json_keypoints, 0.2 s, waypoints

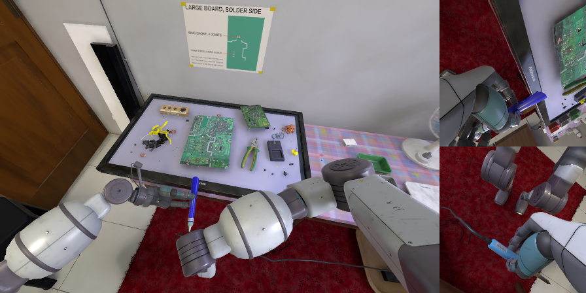R 346 29 575, 65 -10 -76, -75 11 -66, 13, tips 19 42 153, 31 74 154, 6 76 155. L 491 111 672, -4 -100 0, -10 1 99, 19, tips 22 -39 153, 30 -80 155, 6 -78 154. Base. Head 0 52. Camera 229 0 1323, 62 0 -78, 0 -100 0
{"right": {"points": [268.7, 41.3, 665.3, 358.7, 27.1, 585.5, 334.1, 30.6, 564.0], "thumb": [19.4, 42.0, 152.6], "index": [30.6, 74.4, 154.3], "middle": [6.1, 76.0, 154.8]}, "left": {"points": [496.3, 230.4, 671.9, 489.2, 110.7, 691.6, 493.2, 110.4, 652.8], "thumb": [21.8, -39.5, 152.7], "index": [29.9, -80.1, 154.7], "middle": [5.9, -77.8, 154.5]}, "base": [0.0, 0.0, 0.000], "head": [-0.001, 0.902]}

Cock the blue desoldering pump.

{"right": {"points": [266.9, 50.5, 622.7, 351.9, 38.4, 538.3, 336.9, 40.5, 525.2], "thumb": [21.7, 70.7, 141.3], "index": [29.5, 55.7, 147.1], "middle": [6.1, 65.5, 150.2]}, "left": {"points": [482.4, 212.6, 647.6, 475.9, 92.9, 660.5, 476.7, 92.7, 636.2], "thumb": [22.8, -53.3, 148.7], "index": [29.6, -72.2, 152.5], "middle": [6.1, -72.2, 152.5]}, "base": [0.2, 0.0, 0.000]}
